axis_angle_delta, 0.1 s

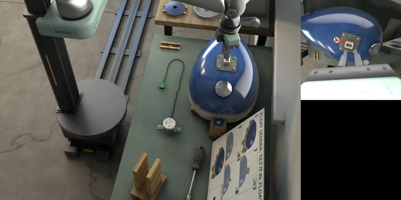R 711 -226 276, 0 1 -100, 34 -94 -1, 18. Camera 680 -1315 1399, -14 59 -80, 98 19 -4

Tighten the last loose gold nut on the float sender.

position: -0.5 -0.5 0.0; rotation: 0.00 -0.01 1.00 23.8
